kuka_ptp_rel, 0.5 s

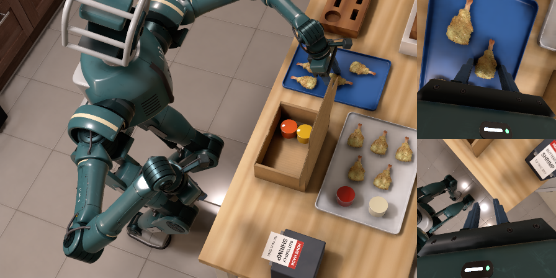R joints 94 71 -52 110 -66 107 -10, 375 -298 208, 19 32 -93, 86 -51 -1, 30. L joints 84 50 -77 91 -109 81 42, 583 276 19, 39 1 -92, 2 -100 -1, 56. Torso joints 254. Base. Camera 781 -859 1563, -27 45 -85, 93 36 -11

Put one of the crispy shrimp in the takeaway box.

L: GRIP(47.6)
